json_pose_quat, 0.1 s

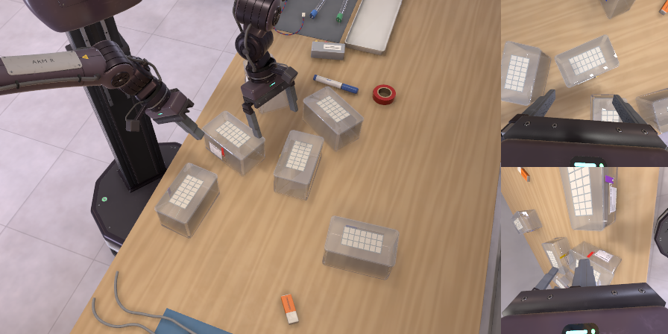R 415 71 141, 43 43 -79, -72 -37 -59, 0. L 481 249 141, 32 5 -95, 17 -99 0, 110. Camera 1125 -187 1032, -51 28 -81, 53 85 -4
{"right": {"position": [0.415, 0.071, 0.141], "rotation": [0.309, -0.823, 0.469, -0.088], "gripper": 0.000}, "left": {"position": [0.481, 0.249, 0.141], "rotation": [0.014, -0.983, -0.084, -0.162], "gripper": 0.110}}

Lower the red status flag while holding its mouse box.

{"right": {"position": [0.410, 0.065, 0.130], "rotation": [0.360, -0.792, 0.490, -0.055], "gripper": 0.001}, "left": {"position": [0.468, 0.204, 0.140], "rotation": [0.014, -0.982, -0.102, -0.158]}}
